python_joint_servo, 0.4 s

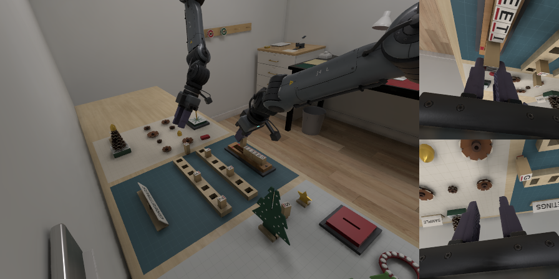R joints 40 63 -107 102 12 -37 87, 390 -323 107, 57 4 -82, -7 100 0, 33. L joints 41 16 -107 88 -19 -25 44, 239 -116 82, 0 -57 -82, 100 0 0, 19. Torso joints 785. Base. Camera 697 416 505, -44 -73 -52, -83 55 -7
right.servo_j([0.704, 1.093, -1.859, 1.786, 0.208, -0.644, 1.516])
right.gripper.move(0.033)
left.servo_j([0.709, 0.276, -1.868, 1.536, -0.337, -0.432, 0.764])
left.gripper.move(0.019)
torso.move(0.785)
base.move(0.000, 0.000, 0.000)

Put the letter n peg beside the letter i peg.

left.servo_j([0.696, 0.269, -1.872, 1.505, -0.320, -0.417, 0.748])
left.gripper.move(0.000)
